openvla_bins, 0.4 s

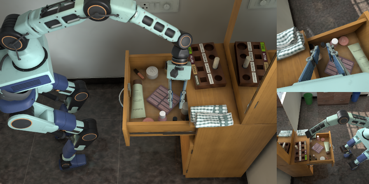R 162 47 1233, -2 90 43, -99 -6 8, 29. Base. Camera 1817, -6 -56 -83

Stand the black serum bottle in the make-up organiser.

127 135 130 128 128 128 53 128 128 128
